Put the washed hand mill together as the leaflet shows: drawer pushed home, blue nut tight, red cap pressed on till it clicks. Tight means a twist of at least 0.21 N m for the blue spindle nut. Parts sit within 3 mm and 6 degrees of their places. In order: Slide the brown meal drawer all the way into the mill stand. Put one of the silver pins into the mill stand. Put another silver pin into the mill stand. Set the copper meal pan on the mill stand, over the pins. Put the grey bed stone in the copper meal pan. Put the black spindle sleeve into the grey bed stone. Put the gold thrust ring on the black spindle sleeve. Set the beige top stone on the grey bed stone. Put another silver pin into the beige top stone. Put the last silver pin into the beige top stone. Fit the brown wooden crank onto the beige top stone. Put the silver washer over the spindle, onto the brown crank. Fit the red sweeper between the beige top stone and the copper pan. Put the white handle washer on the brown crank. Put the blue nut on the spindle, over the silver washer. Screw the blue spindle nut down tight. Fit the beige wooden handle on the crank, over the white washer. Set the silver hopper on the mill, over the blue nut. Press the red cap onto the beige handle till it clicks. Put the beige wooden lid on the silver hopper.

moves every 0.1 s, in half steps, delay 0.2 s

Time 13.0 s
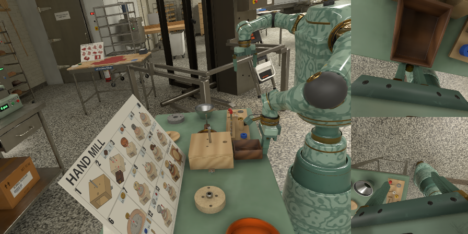C525 R586599600500600500597500525110e642541645 L567647458486599502513500599019e585562392

hold
hold
hold
L486500500
L468500503
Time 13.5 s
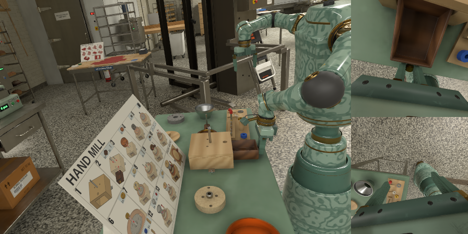C525 R586599600500600500597500525110e642541645 L564647458486599502513500599019e584561393

L454498506
L448498506
L442500507
L439500508
L440498508
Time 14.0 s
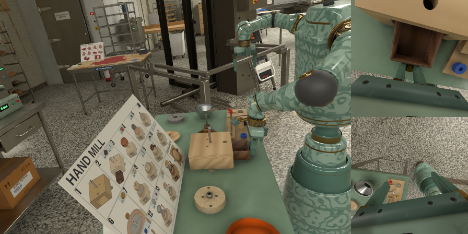C525 R586599600500600500597500525110e642541645 L555647460486599502513500599019e581561395

L446500507e481494521
L460500505
L474500502
L482500501
L484500501
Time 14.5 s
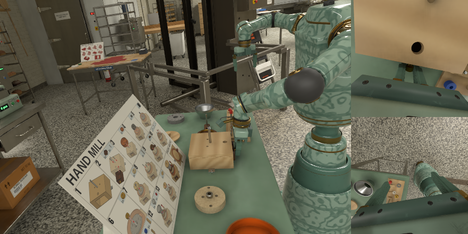C525 R586599600500600500597500525110e642541645 L541648461486599502513500599019e576560401

hold
hold
L500500500500500500521
hold
hold
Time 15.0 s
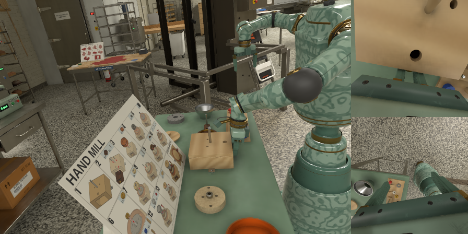C525 R586599600499600500597500525110e642541645 L539648462486599502513500599019e575560402

L502498500
hold
hold
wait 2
R499508480500500500460 L520490499
R497518456500500500460 L537474494
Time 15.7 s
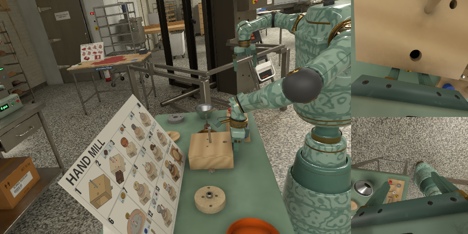C525 R586599600500600500597500525110e642541645 L539647462486599502513500599040e575560402

R496530428500496500460 L540446483500504498500
R495540408498496500460 L536420472499508496500
R493546398498496500460 L537410455497514494500
R493546396498494500500 L539412441495520493500
R493544394 L542416434496524490500
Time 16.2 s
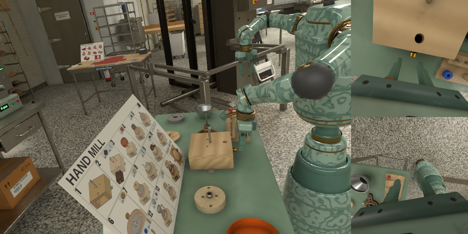C525 R584605586500600501596500526033e629540642 L547637458487599503516500599040e580555395

R493546394498496500500 L542418432496524490500
R493546394500494500500e396526424 L543418430496524490500
R493546394e402528413 L542418432496524490500
R492544400498496502500 L540420437496524490500
R494538412498496502500 L535430442496522490500
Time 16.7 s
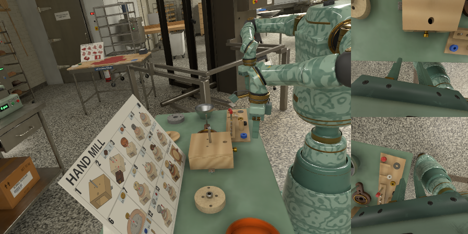C525 R582617559501600501595499531023e601544626 L557615442493600502535501594040e598546380

R495528432498496502500 L527446457497516492500
R497520456 L520466472497510494500
R497510480498498500500 L510482486
R499502494
L500498500500500498500
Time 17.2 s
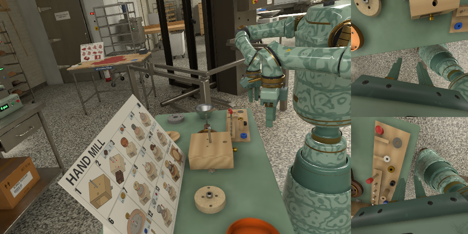C525 R581626539500600501594500533023e586551608 L565599429499600500550500587040e613544374

L500500500
hold
hold
hold
B501501501
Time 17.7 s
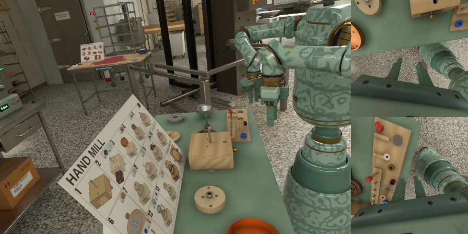C525 R581626538500600500594500534023e585552608 L565599428500600500550500587040e613544373

B505504505
B510507510
B514511516
B518515521
B522519525
B526521528
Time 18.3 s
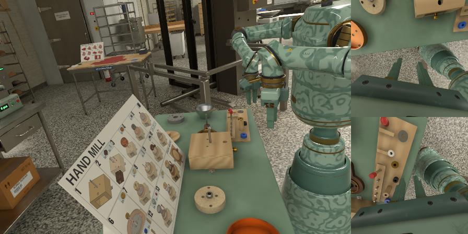C525 R576626534500600500593500537023e579552603 L564599424500600500548500588040e613544370

B527522530
B529524532
B528524531
B527522530
B525520528
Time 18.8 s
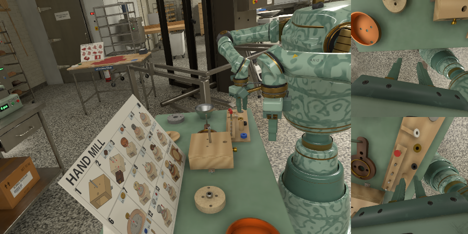C525 R559626516500600500589500546023e555552585 L558599405500600500538500592040e613544356

B522518525
B519515520
B514512515
B509508510
hold
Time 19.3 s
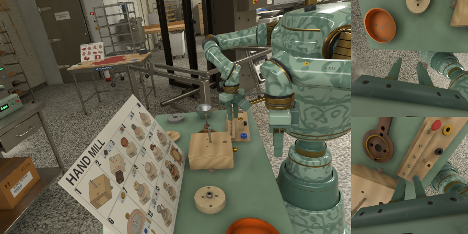C525 R546626497500600500584500554023e535552566 L555599387500600500529500596040e614544344

hold
hold
R502518500
R502538498
R502540498
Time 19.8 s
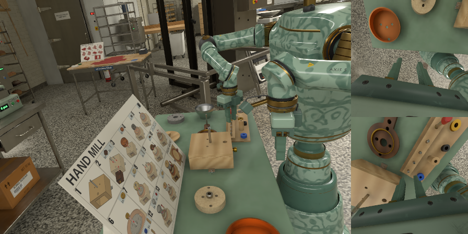C525 R544626494500600500583500556023e531552562 L555599384500600500528500596040e614544342

R502530500
R502516502
R500506500
hold
R500500500
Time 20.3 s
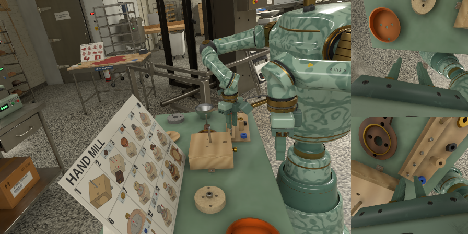C525 R544634494500600500583500555023e531557561 L555599384500600500528500596040e614544342

hold
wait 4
R498512500
R494526500
R494536500
R496536500
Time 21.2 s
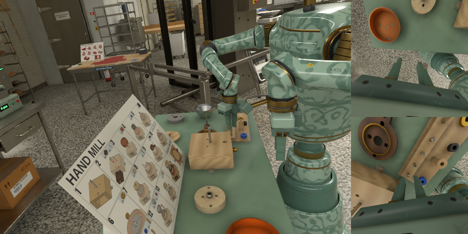C525 R543636494500600500583500555023e532557561 L555599384500600500528500596040e614544342

R500528500
R502520500500500502500
R500510500
hold
hold
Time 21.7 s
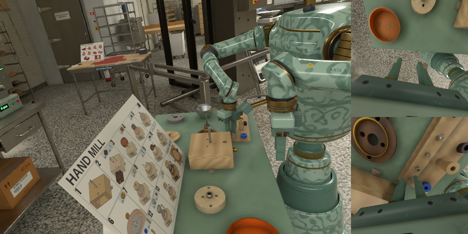C525 R543644493499600500583500556023e532562560 L555599384500600500528500596040e614544342

R502500502500500500477
hold
hold
hold
hold
hold
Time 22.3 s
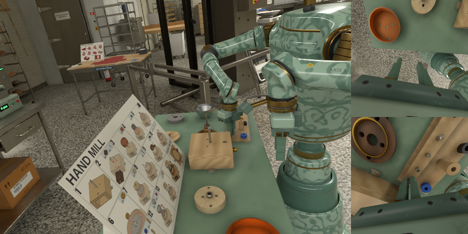C525 R542644494499600500583500555007e532563560 L555599384500600500528500596040e614544342

R500476498
R496452496
R483426487
R466414473
R441426455
R422450442
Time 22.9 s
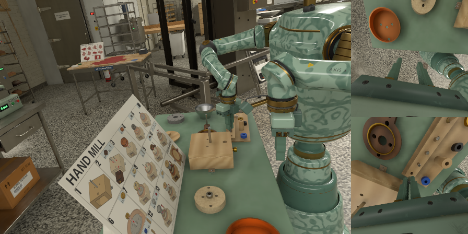C525 R540633492499600500583501555007e531557560 L555599384500600500528500596040e614544342

R413470433
R411478433
R422486442
R439492455
R464504473
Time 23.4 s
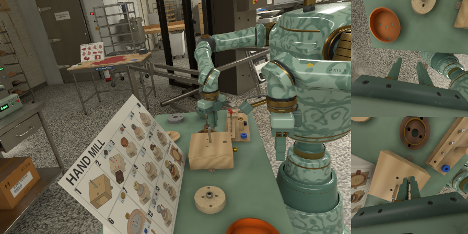C525 R520622476500600501583499556007e528549547 L555599384500600500528500596040e614544342

R485512489
hold
R500504502
hold
hold
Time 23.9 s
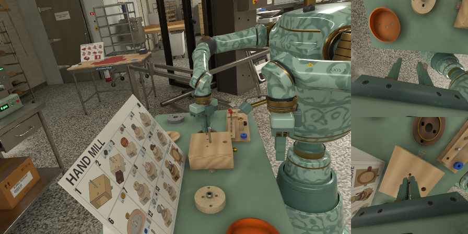C525 R513623471500600500583500556007e528550540 L555599384500600500528500596040e614544342

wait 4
R502512500
R504522498
R504524498
R502516500500500502500
R500514500
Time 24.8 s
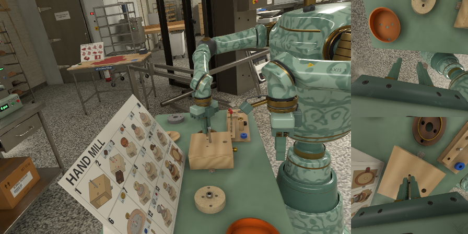C525 R514626471500600500583500556007e528551539 L555599384500600500528500596040e614544342

R500514500
R502516500
R502516500
hold
hold
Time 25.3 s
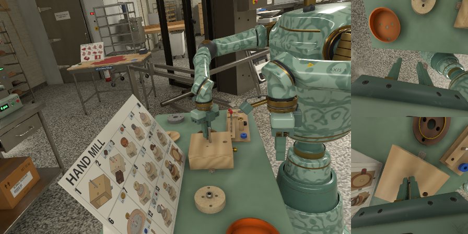C525 R514630471499600500583501555007e528554539 L555599384500600500528500596040e614544342

hold
R500500500500500500513
hold
hold
hold
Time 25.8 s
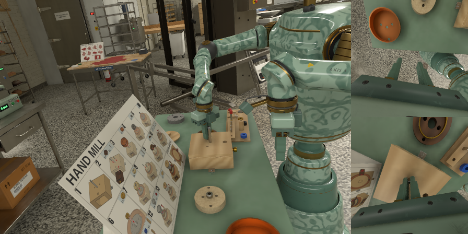C525 R514631471499600500583501556020e528555539 L555599384500600500528500596040e614544342

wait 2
R502478502
R504454504500502500503
R520436522500510500500
R541440541500520500500
R559476561500528500500
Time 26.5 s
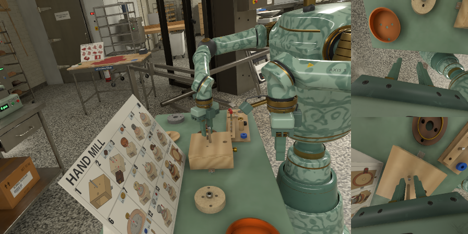C525 R514625471499600500584501554023e528552540 L555599384500600500528500596040e614544342

R572518574500534498500e510522575
R576544578500536498500e516542579
R576550576500538498500
R573546572500536498500
R567542565500532498500
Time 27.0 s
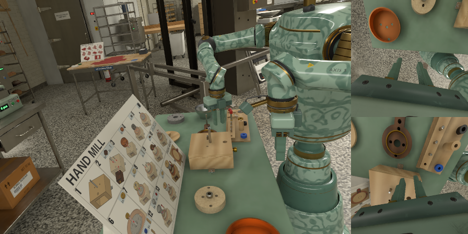C525 R532627490499600500597501526023e531554561 L555599384500600500528500596040e614544342

R552532550500522498500
R535522535500516500500
R519512520
R509506509502504500500
hold
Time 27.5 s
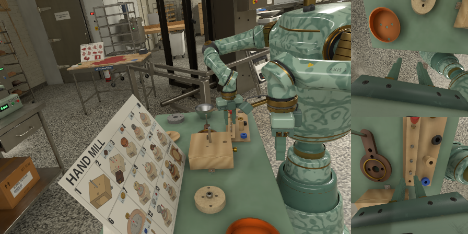C525 R544634502499600499600501507023e535560571 L555599384500600500528500596040e614544342

hold
hold
R500498502
hold
hold
hold
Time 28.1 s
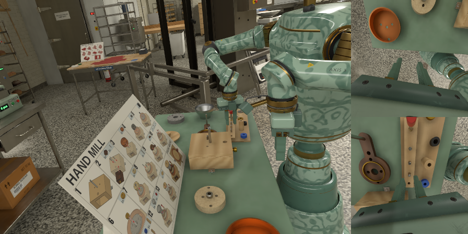C525 R544635503499600500600501507023e536560572 L555599384500600500528500596040e614544342

hold
R500512500498500498500
R500526500
R500534500
R500536500
R502528500
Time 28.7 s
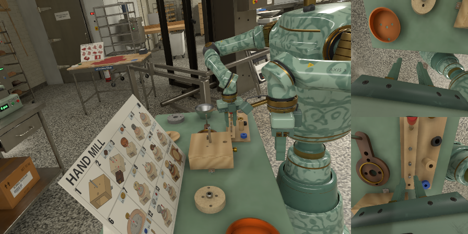C525 R544638503500600499600500507023e536562572 L555599384500600500528500596040e614544342

R502520502
hold
hold
hold
R500500500500500500477
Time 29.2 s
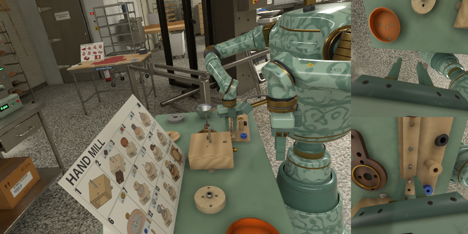C525 R544644503500600499600500507023e537565571 L555599384500600500528500596040e614544342

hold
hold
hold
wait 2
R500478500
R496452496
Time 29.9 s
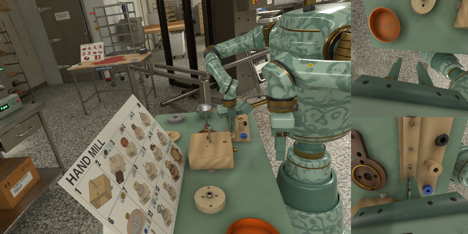C525 R544644503500600499600500507007e537565571 L555599384500600500528500596040e614544342

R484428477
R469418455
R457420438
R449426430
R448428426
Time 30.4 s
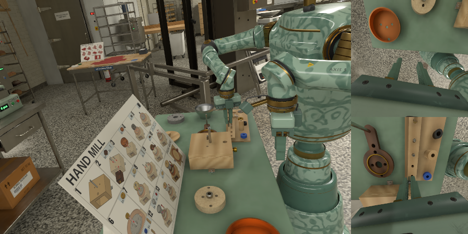C525 R538626494500600499600500507007e533556565 L555599384500600500528500596040e614544342

R448426424500500502500
R448428426
R446428426
R446428424
R446436424
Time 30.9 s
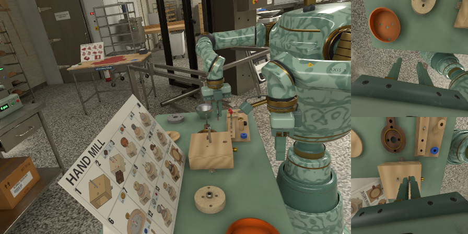C525 R526609477500600500600500507007e529546551 L555599384500600500528500596040e614544342

R446468426
R451510432
R467562455
R485596481
R498600498
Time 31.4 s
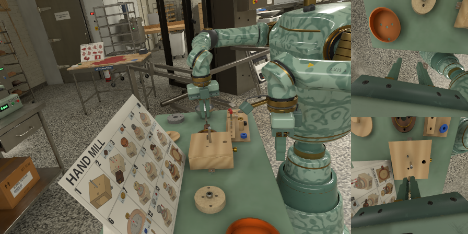C525 R513602458501600500600499507007e529540530 L555599383500600500528500596040e614544342

R502582504
R502556502
R502532502
R502514502
hold
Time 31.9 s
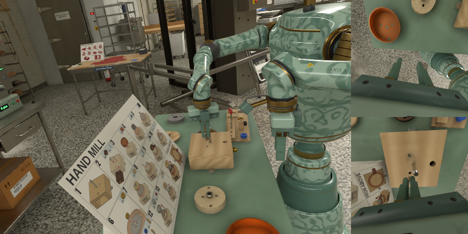C525 R512622457500600500600500507007e529552526 L555599384500600500528500596040e614544342

hold
hold
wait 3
R502512500
R502522500
R502524500
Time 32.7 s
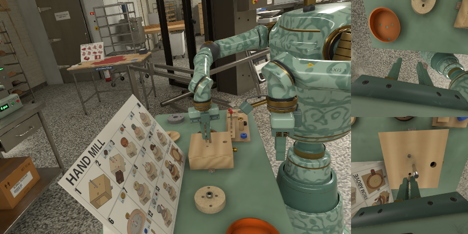C525 R512623457500600499600500507007e529554526 L555599384500600500528500596040e614544342

R502516500
R502514500
R502514500
R502516500
R500514502
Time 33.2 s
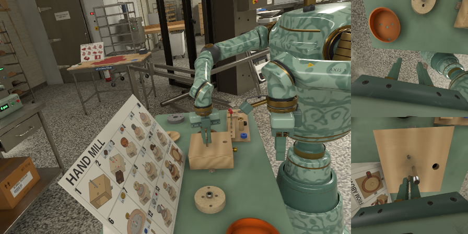C525 R512629457500600500600500507007e530557525 L555599384500600500528500596040e614544342

R500510502
hold
hold
R502502500500500500513
hold
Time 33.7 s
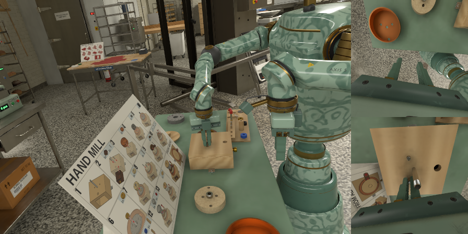C525 R512631457500600499600500507007e530558525 L555599384500600500528500596040e614544342

hold
hold
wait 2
R500478500 L488516495500498500482
R500452500 L473538488
R498422500e493460509 L456562478500496500500
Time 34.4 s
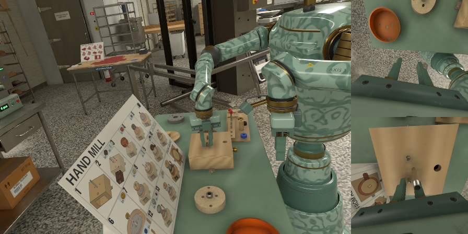C525 R512631457500600499600500507020e530559525 L554599384500600500528500596040e614544342

R500402504 L444578474500494502500
R503394518500498500500 L436588469500492502500
R507398535500496500500 L436590469500492502500
R515420563500492498500 L444584474
R519446590502490498500 L455576480500496504500
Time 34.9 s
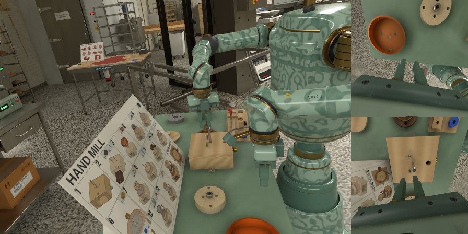C525 R513606460499600499600501508020e528544532 L539620376501600501522499598022e602548344

R522472606502488498500 L473556488
R525490610502486498500 L490538495
R527498612500486498500 L498520498
R525500614500486498500 L500508500
R525500614502486498500
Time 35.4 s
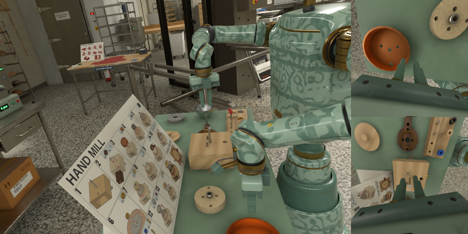C525 R518599486499600499598501519020e530537558 L533634373499600501520499598022e595552346

R525500612502486498500
R525500612502486498500
R525500614502486498500
R525500614502486498500
R525500612500486498500
